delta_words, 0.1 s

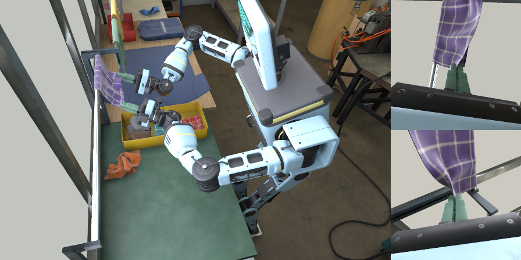R -330 730 972, -94 -33 -3, 33 -94 8, 2. L -284 734 781, -94 -31 12, -32 94 -9, 2. Base. Camera 1086, 1 75 66, 100 -2 0

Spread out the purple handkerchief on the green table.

R right 34 up 10 tipaway 2 ccw 1 tipright 8 open 3 L right 35 up 11 near 2 tipaway 2 tipright 8 open 2 B500500500
